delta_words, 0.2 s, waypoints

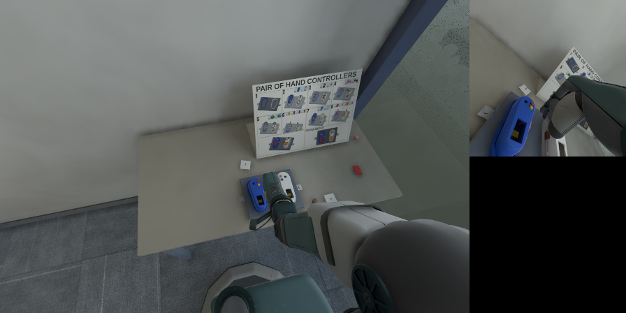R 108 674 267, -2 94 33, -7 -33 94, 0, tips 21 44 80, 17 48 125, 6 44 75. Base. Head 77 60. Camera 764, 0 87 50, 100 0 0

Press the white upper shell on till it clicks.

R right 54 up 1 away 13 cw 7t500500500i500499500m500500500 B500500500
